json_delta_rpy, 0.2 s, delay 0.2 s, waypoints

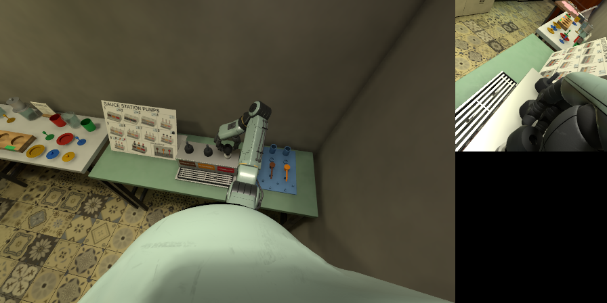R 628 -87 193, 0 0 -100, 23 97 0, 39, tips 20 28 149, 31 87 150, 8 86 150, -13 52 67. Base. Head -8 56. Camera 101 -10 945, 55 -8 -83, -14 -99 0

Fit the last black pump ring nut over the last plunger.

{"arm": {"position": {"x": -0.1, "y": 0.0, "z": -22.2}, "rotation": {"roll": 0.1, "pitch": 0.1, "yaw": 8.3}, "grip": 0.21, "thumb": {"thumb_x": 0.1, "thumb_y": 13.2, "thumb_z": -2.9}, "index": {"index_x": -0.8, "index_y": -6.6, "index_z": -1.1}, "middle": {"middle_x": 0.5, "middle_y": -9.1, "middle_z": -3.2}, "ring": {"ring_x": 0.0, "ring_y": 0.1, "ring_z": 0.0}}, "base": {"forward": 0.1, "left": 0.0, "turn_left": 0.0}}
